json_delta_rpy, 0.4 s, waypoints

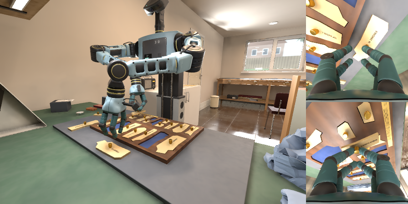R 322 54 89, 16 27 -95, -87 50 -1, 7, tips 18 -12 131, 19 11 131, -19 5 129, -19 -6 129. L 579 169 73, 4 -14 -99, 91 41 -2, 20, tips 19 18 131, 19 -18 131, -19 -18 131, -19 18 131. Base. Camera 866 581 281, -77 -60 -20, -62 79 0

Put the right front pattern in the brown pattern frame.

{"right": {"position": {"x": -12.5, "y": 105.4, "z": -1.2}, "rotation": {"roll": 0.6, "pitch": -0.2, "yaw": 0.9}, "grip": 0.00, "thumb": {"thumb_x": 0.0, "thumb_y": 9.8, "thumb_z": -3.9}, "index": {"index_x": 0.0, "index_y": -15.7, "index_z": -7.2}, "middle": {"middle_x": 0.0, "middle_y": -11.0, "middle_z": -5.2}, "ring": {"ring_x": 0.0, "ring_y": 11.0, "ring_z": -5.2}}, "left": {"position": {"x": 32.3, "y": -3.2, "z": -13.5}, "rotation": {"roll": -0.7, "pitch": -1.7, "yaw": -4.2}, "thumb": {"thumb_x": 0.0, "thumb_y": -0.2, "thumb_z": 0.1}, "index": {"index_x": 0.0, "index_y": 0.3, "index_z": 0.4}, "middle": {"middle_x": 0.0, "middle_y": 0.2, "middle_z": -0.2}, "ring": {"ring_x": 0.0, "ring_y": -0.3, "ring_z": 0.1}}, "base": {"forward": -0.1, "left": 0.1, "turn_left": 0.0}}
